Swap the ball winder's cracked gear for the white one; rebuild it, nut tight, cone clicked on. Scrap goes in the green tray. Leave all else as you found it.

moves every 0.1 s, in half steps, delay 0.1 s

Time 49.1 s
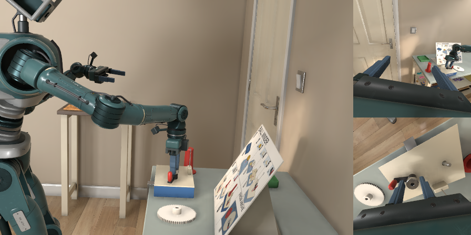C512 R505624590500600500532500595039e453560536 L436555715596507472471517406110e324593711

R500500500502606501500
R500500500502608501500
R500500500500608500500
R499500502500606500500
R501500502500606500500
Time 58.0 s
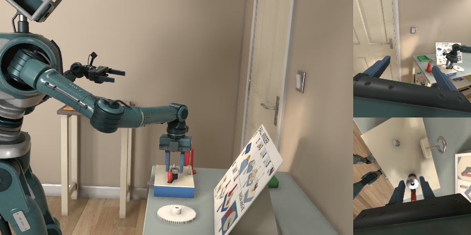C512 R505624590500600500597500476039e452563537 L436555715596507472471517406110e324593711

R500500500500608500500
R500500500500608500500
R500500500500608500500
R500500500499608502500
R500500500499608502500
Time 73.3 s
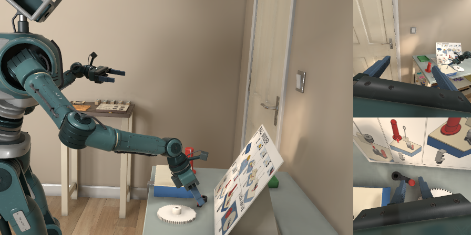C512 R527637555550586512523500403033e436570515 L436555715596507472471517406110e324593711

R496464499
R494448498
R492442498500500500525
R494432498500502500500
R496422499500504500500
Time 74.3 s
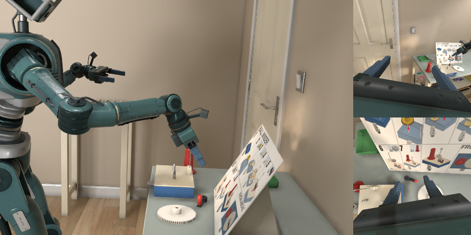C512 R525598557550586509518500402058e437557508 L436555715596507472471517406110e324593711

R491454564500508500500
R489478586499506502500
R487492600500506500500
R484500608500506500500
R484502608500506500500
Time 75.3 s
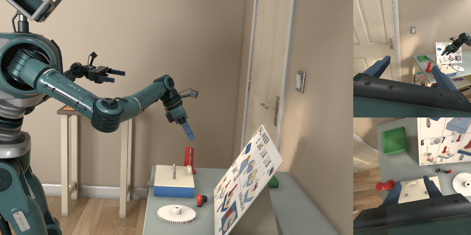C512 R519596602551586503505500400058e452563537 L436555715596507472471517406110e324592711

R497582518500506500500
R499574504
R500554500500502500500
R500528500
hold
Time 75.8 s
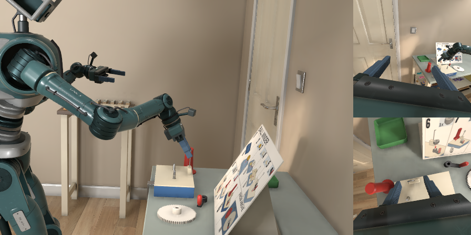C512 R519613605551586500502500400058e450570542 L436555715596507472471517406110e324592711

hold
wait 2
R502518501
R502536499
R502550499
R504552499
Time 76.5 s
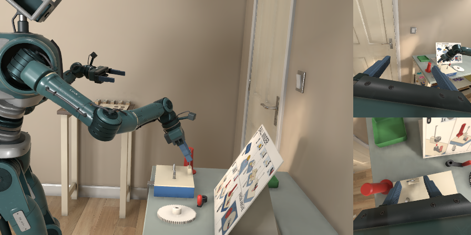C512 R519618605551586500502499400058e449572543 L436555715596507472471517406110e324592711

R504550499
R504542501
R504524501
hold
hold
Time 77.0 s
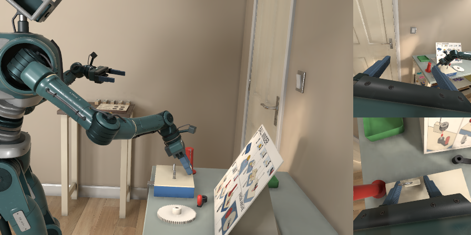C512 R520628605551586500502500400058e448575545 L436555715596507472471517406110e324592711

R498500499502500501468
hold
R500500500500500500500
hold
hold
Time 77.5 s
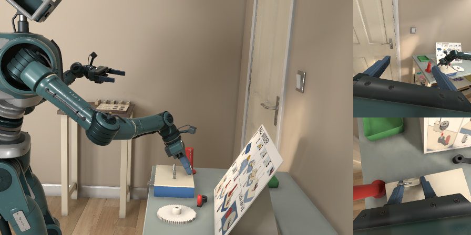C512 R520628605550586501502500400040e448575544 L436555715596507472471517406110e324592711

hold
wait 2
R500482500
R501462498
R501440498
R500434494
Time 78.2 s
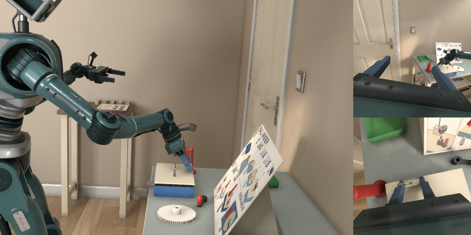C512 R520625605551586501502500400039e448574544 L436555715596507472471517406110e324592711

R501446475
R501470454
R505490428
R505502406
R507508393
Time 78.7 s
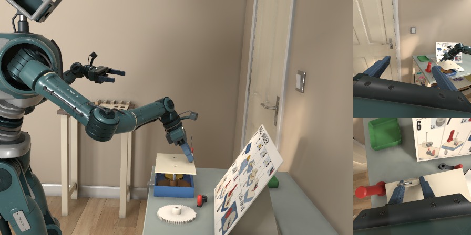C512 R521614596551586501502500400039e448569535 L436555715596507472471517406110e324592711

R505508393
R505508393
R507506393
R507502393
R505500393
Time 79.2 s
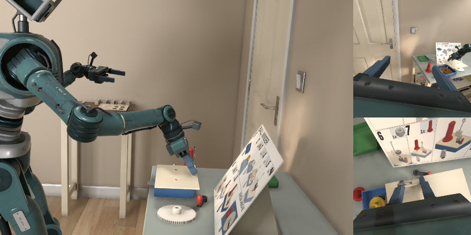C512 R522616568551586501502500400039e439565516 L436555715596507472471517406110e324592711

R506500391500502500500
R507500392
R507504393
R506508395
R506516395
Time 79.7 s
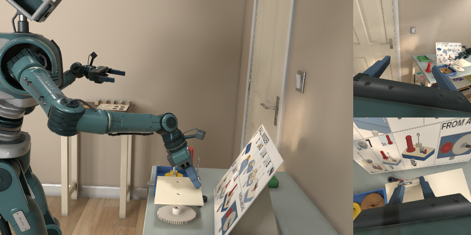C512 R523616539551586501501500400039e430557503 L436555715596507472471517406110e324592711

R506524397
R505536401
R505542401
R506542404
R506542412
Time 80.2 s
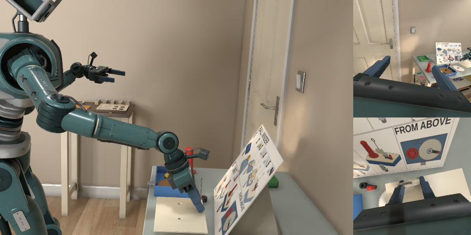C512 R525624512551586501501500400039e426555499 L436555715596507472471517406110e324592711

R504538437498502499500
R501536461
R500532479
R501530490
R501528496
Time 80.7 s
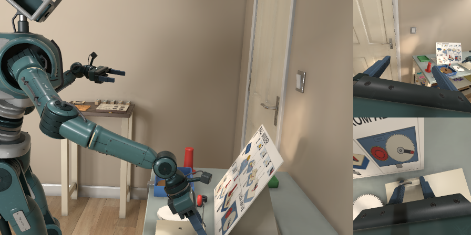C512 R525634497551586500500500400039e427560502 L436555715596507472471517406110e324592711

R500526500
R500514500
hold
hold
R500502500
hold
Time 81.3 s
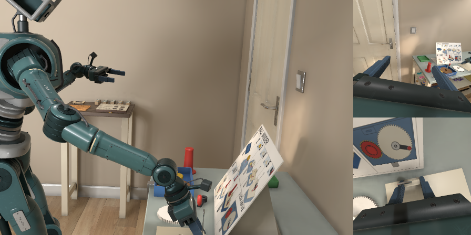C512 R525638496551586500500500400039e428562504 L436555715596507472471517406110e324592711

hold
hold
R500500500
hold
hold
hold
R500500500500500500519
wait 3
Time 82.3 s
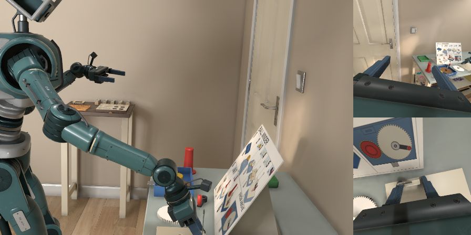C512 R525638496551586500500500400053e428562504 L436555715596507472471517406110e324592711

hold
hold
R491490502
R481480501
R473466498
R471458500502500501488
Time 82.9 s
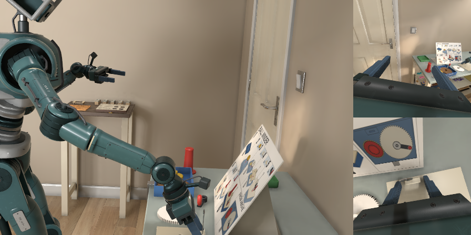C512 R523635496551586500500500400058e425558499 L436555715596507472471517406110e324592711

R472456510502498501500
R475460528
R479472556500494500500
R483482578500492500500
R486488596500492500500
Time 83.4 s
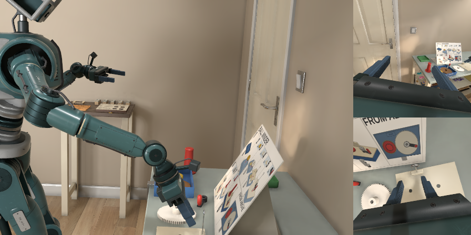C512 R517625502551586501502500400046e420550494 L436555715596507472471517406110e324592711

R486486602501492498500
R487486605501490498500
R485486604500490500500
R487486605501492498500
R485486604501492498500
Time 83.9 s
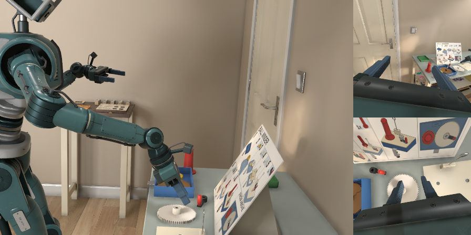C512 R513622532552585506511500401046e422553496 L436555715596507472471517406110e324592711

R487486605501490498500
R487486605501490498500
R485488604500490500500
R485488604500492500500
R485488604501492498500
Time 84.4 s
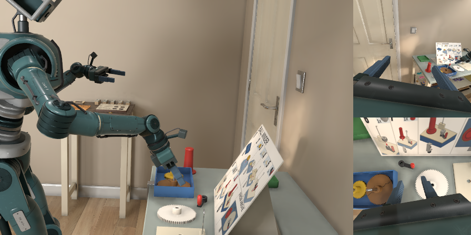C512 R510618559552585510519500402046e428562504 L436555715596507472471517406110e324592711

R486486602501490498500e534530546
R487486600501490498500e534526548
R488488595501492498500
R490492574500494500500
R494494548500496500500
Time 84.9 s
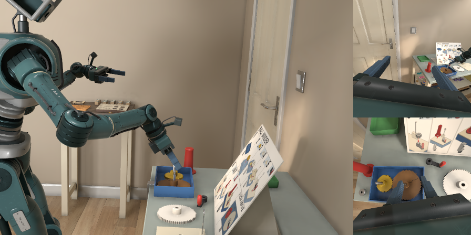C512 R507615583553584514526500403046e435569514 L436555715596507472471517406110e324592711

R495496524
hold
R500500500
hold
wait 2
R498516499
